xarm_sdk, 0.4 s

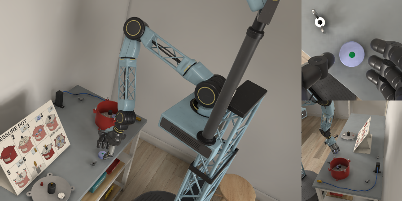R 428 264 47, 19 19 -96, 79 -61 4, 56, tips 0 -41 176, 30 38 178, 0 38 178, -30 38 178. Camera -314 1270 1355, 39 -72 -58, -77 -60 23
arm.set_servo_cartesian([427.7, 263.8, 46.8, 177.6, -15.4, 53.3])
arm.set_gripper_position(312)
arm.move_thumb(0.0, -40.8, 176.0)
arm.move_index(30.3, 38.4, 178.2)
arm.move_middle(0.0, 38.4, 177.9)
arm.move_ring(-30.3, 38.5, 177.7)

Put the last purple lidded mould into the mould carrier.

arm.set_servo_cartesian([427.1, 263.7, 36.4, 177.6, -15.4, 53.3])
arm.set_gripper_position(313)
arm.move_thumb(0.0, -41.1, 176.1)
arm.move_index(30.3, 38.2, 178.2)
arm.move_middle(0.0, 38.5, 177.8)
arm.move_ring(-30.3, 38.6, 177.7)
